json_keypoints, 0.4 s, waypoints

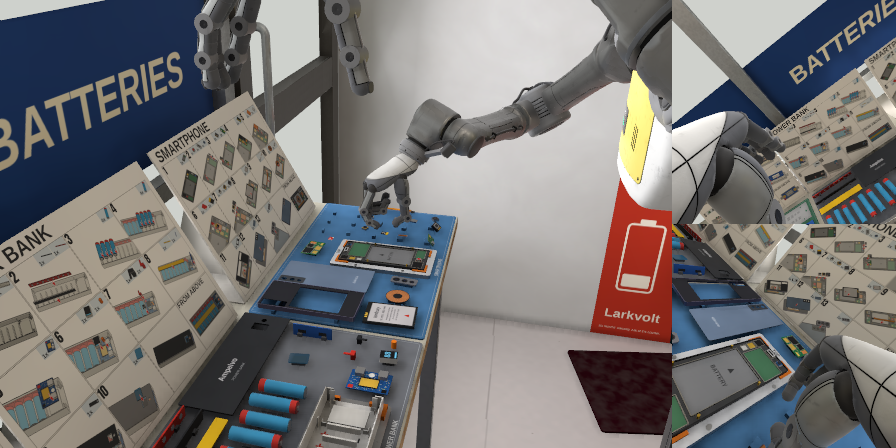R 528 -142 896, -6 16 -99, 87 48 2, 14, tips 16 29 122, 18 72 124, 7 47 80, -11 43 71. L 483 506 1346, 0 0 -100, -100 0 0, 104, tips 9 10 133, 25 -112 135, 6 -113 135, -11 -113 131. Base. Camera 299 1016 1464, 25 -87 -43, -96 -27 -1
{"right": {"points": [535.2, -160.8, 1014.1, 513.0, -149.8, 895.5, 542.7, -133.3, 896.3], "thumb": [16.2, 29.4, 122.5], "index": [17.9, 71.7, 123.7], "middle": [6.9, 47.4, 79.6], "ring": [-10.8, 43.3, 71.1]}, "left": {"points": [483.2, 505.8, 1465.8, 421.1, 505.5, 1345.9, 544.8, 505.5, 1345.7], "thumb": [8.8, 9.9, 133.1], "index": [24.9, -112.5, 134.8], "middle": [6.5, -112.6, 135.3], "ring": [-11.4, -113.3, 131.3]}, "base": [0.0, 0.0, 0.000]}

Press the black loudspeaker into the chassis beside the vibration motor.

{"right": {"points": [498.3, -202.9, 1013.9, 472.5, -203.8, 895.5, 491.3, -175.5, 896.1], "thumb": [16.6, 29.9, 122.4], "index": [17.7, 71.2, 123.5], "middle": [6.8, 47.5, 79.7], "ring": [-10.8, 43.4, 71.0]}, "left": {"points": [483.4, 505.6, 1465.8, 421.3, 505.3, 1346.0, 545.0, 505.3, 1345.7]}, "base": [0.0, 0.1, 0.000]}
